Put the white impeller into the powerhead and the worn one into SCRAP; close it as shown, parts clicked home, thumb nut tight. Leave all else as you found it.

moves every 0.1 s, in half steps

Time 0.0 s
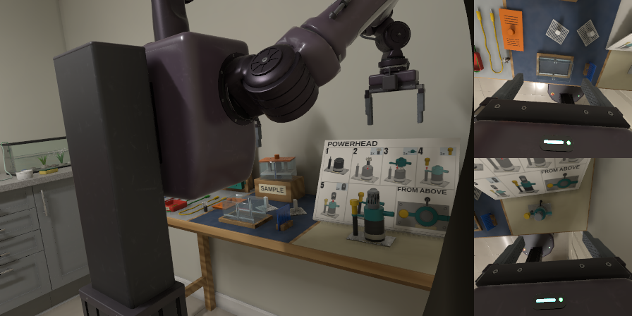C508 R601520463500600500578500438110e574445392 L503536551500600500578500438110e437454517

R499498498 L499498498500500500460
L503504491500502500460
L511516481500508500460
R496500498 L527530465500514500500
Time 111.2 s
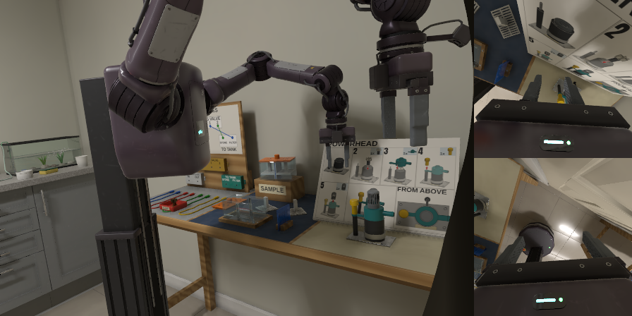C508 R565520381500600500489500401110e491445366 L578556513500600500596500473042e522462558

hold
hold
hold
hold
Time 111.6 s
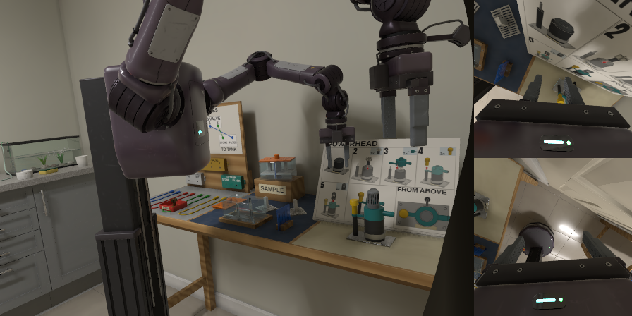C508 R565520381500600500489500401110e491445366 L578556513500600500596500473042e522462558

done
